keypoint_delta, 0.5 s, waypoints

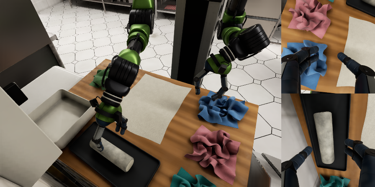R -139 507 281, -12 97 -21, 55 24 80, 76, tips 0 -47 146, 12 46 147, -12 46 147. L 220 487 446, -29 86 -41, -91 -13 39, 44, tips 0 31 145, 12 -30 146, -12 -30 146. Base. Camera 600, -5 72 69, 100 7 0

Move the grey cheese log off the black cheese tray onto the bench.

R492557482502499501497500493t500502500i500497500m500497500 L500500500496500502504501498t500500500i500500500m500500500 B500500500
